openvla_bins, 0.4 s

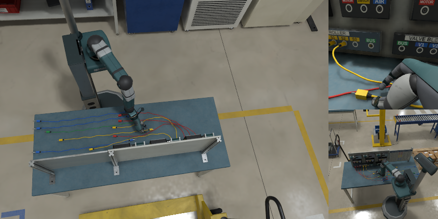R -149 160 1973, 53 36 77, -2 91 -41, 10, tips 15 29 124, 15 64 125, 6 44 74. Base. Camera 2802, 11 -37 -92

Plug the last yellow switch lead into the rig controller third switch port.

142 129 137 129 126 123 32 128 128 128 128 128 128 128 128 128 128 128 128
